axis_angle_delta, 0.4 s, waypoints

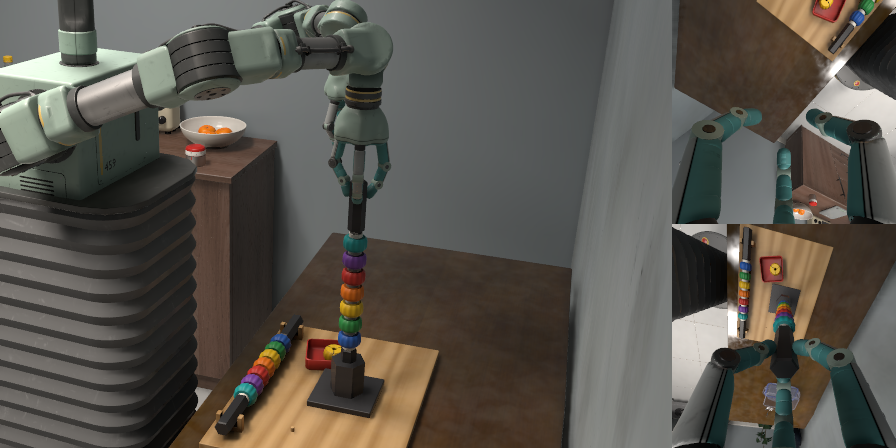R 551 22 421, 0 0 -100, 97 -26 0, 23, tips 0 -19 148, 17 10 148, -18 10 148. L 432 342 415, 6 14 -99, -40 -90 -15, 58, tips 0 37 147, 32 -19 147, -32 -19 147. Base. Camera 947 -1309 925, -29 88 -38, 94 33 5

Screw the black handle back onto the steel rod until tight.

right position: 0.1 0.0 -0.1; rotation: 0.00 0.00 -1.00 30.7; gripper: 0.6; thumb: 0.0 1.4 -0.7; index: -1.7 -1.1 -1.0; middle: 1.8 -1.0 -1.1
left position: 0.0 0.0 0.0; gripper: 5.8; thumb: 0.0 0.0 0.0; index: 0.0 0.1 0.0; middle: 0.0 0.0 0.0
base: 0.0 0.0 0.0
